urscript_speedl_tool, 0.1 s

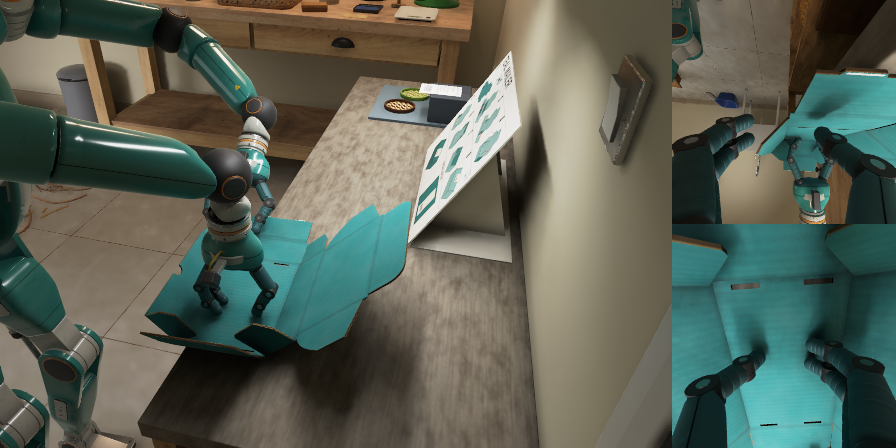R -139 563 591, -1 100 3, -98 -1 19, 43, tips 0 -29 146, 12 32 147, -12 30 147. L -178 556 803, -14 62 -77, 98 0 -18, 66, tips 0 42 145, 12 -40 146, -12 -41 146. Base. Camera 1383, 1 57 82, 100 -2 0

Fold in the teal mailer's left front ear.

speedl(in_tool([0.000, 0.000, 0.000, 0.00, 0.00, 0.00]), a=5) # right
rq_move(155) # right
set_thumb([0.000, 0.000, 0.000]) # right
set_index([0.000, 0.000, 0.000]) # right
set_middle([0.000, 0.000, 0.000]) # right
speedl(in_tool([0.001, 0.041, 0.012, 0.00, 0.00, 0.00]), a=5) # left
rq_move(122) # left
set_thumb([0.000, 0.000, 0.000]) # left
set_index([0.000, 0.000, 0.000]) # left
set_middle([0.000, 0.000, 0.000]) # left
set_base([0.000, 0.000, 0.00])
